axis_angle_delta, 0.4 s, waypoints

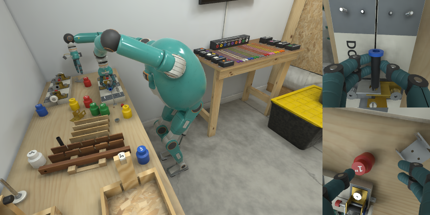R 583 -393 973, 0 20 -98, 22 -96 -19, 72, tips 0 -45 145, 12 44 147, -12 45 146. L 412 -94 928, 1 -1 -100, 100 -2 1, 10, tips 0 13 145, 12 -15 146, -12 -14 146. Base. Camera 434 991 1443, -27 -77 -57, -92 38 -7

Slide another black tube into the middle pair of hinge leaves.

right position: 1.6 -4.3 -1.7; rotation: -0.32 -0.12 0.94 29.0; gripper: 7.2; thumb: 0.0 0.0 0.0; index: 0.0 0.0 0.0; middle: 0.0 0.0 0.0
left position: 0.0 0.0 0.0; gripper: 0.0; thumb: 0.0 -1.3 -0.5; index: 0.0 0.9 -0.3; middle: 0.0 0.9 -0.3
base: 0.0 0.0 0.0
